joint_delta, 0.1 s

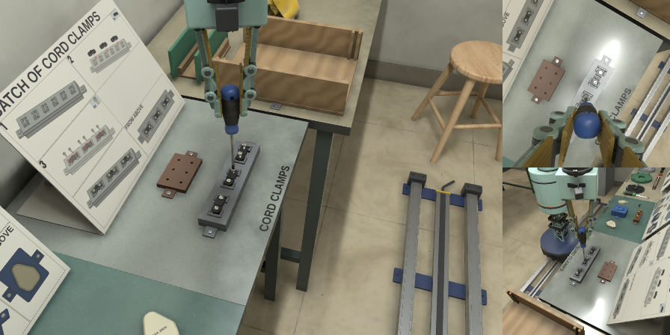R joints 45 41 90 -1 48 24, 625 -598 215, -1 -1 -100, -93 -36 1, 32. Torso joints 145. Camera 394 28 726, 21 -67 -71, -96 -29 0

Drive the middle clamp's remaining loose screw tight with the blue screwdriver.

R501503502506494700468
